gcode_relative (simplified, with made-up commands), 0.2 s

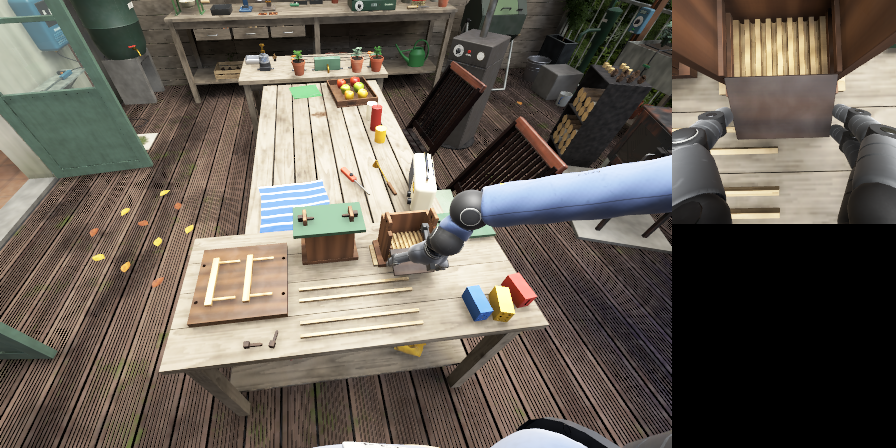R 659 -331 73, 40 0 -92, -8 -100 -4, 131, tips 0 -79 177, 15 73 178, -15 76 178. Base. Camera 135 -17 862, 68 -7 -73, -11 -99 0

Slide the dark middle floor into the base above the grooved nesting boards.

G91 G1 X1.5 Y0.5 Z4.0 A-0.3 B3.5 C0.1 S116.3
